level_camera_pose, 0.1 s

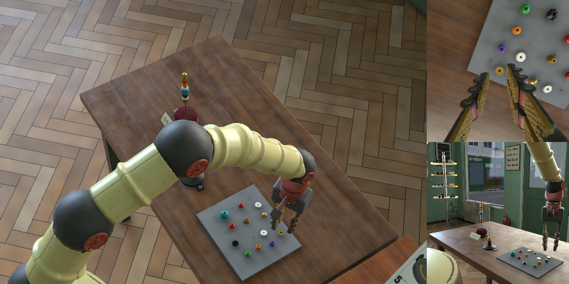R 219 1528 848, -2 100 -1, -85 -1 52, 28. Camera 1602, 1 81 59, 100 -2 0
R555882462498600499415499552028

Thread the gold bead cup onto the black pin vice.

R555883462499600500415499552028
